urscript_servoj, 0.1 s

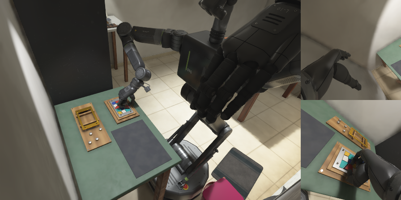R joints 90 52 -125 135 -157 74 -72, 367 -197 22, 3 -1 -100, 99 -10 3, 9, tips 18 30 107, 18 62 108, 6 45 64, -10 41 57, -22 41 52. L joints -17 138 45 59 122 -87 6, 455 400 578, 0 0 -100, -100 0 0, 96, tips 15 12 123, 21 -106 124, 4 -106 125, -13 -107 122, -28 -104 102. Torso joints 339. Base. Camera 689 528 756, -43 -63 -65, -85 52 6
servoj([1.5793, 0.9142, -2.1763, 2.3483, -2.7388, 1.2875, -1.2586]) # right
rq_move(232) # right
set_thumb([0.018, 0.030, 0.107]) # right
set_index([0.018, 0.062, 0.108]) # right
set_middle([0.006, 0.045, 0.064]) # right
set_ring([-0.010, 0.041, 0.057]) # right
set_little([-0.022, 0.041, 0.052]) # right
servoj([-0.3024, 2.4162, 0.7812, 1.0233, 2.1307, -1.5252, 0.1070]) # left
rq_move(0) # left
set_thumb([0.015, 0.012, 0.123]) # left
set_index([0.021, -0.106, 0.124]) # left
set_middle([0.004, -0.106, 0.125]) # left
set_ring([-0.013, -0.107, 0.122]) # left
set_little([-0.028, -0.104, 0.102]) # left
set_torso([0.339])
set_base([0.000, 0.000, 0.0000])

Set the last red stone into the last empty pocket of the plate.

servoj([1.5514, 0.9194, -2.1589, 2.3410, -2.7524, 1.2895, -1.2669]) # right
rq_move(255) # right
set_thumb([0.018, 0.032, 0.105]) # right
set_index([0.019, 0.058, 0.106]) # right
set_middle([0.006, 0.044, 0.064]) # right
set_ring([-0.011, 0.042, 0.057]) # right
set_little([-0.021, 0.041, 0.052]) # right
servoj([-0.3027, 2.4172, 0.7816, 1.0208, 2.1311, -1.5264, 0.1057]) # left
